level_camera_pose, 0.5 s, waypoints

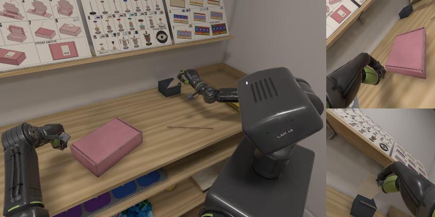R 107 507 1036, -49 46 74, -25 -89 39, 0, tips 14 45 122, 23 53 125, 7 54 126, -10 43 56, -22 41 51. L -360 552 542, -1 98 19, 6 19 -98, 0, tips 16 -42 123, 24 -50 125, 6 -49 125, -10 -41 60, -22 -40 54. Base. Camera 1466, 1 57 82, 100 -2 0
R527627509451546574475411539000t500500500i500500500m500500500r500500500l500500500 L410638385499598519506519402000t500500500i500500500m500500500r500500500l500500500 B500500500

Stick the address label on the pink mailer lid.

R506626487444546568471411536000t506529483i495479488m497477484r500499500 L412640390502597524497524403000t501498500i500501500r500500499l500499499
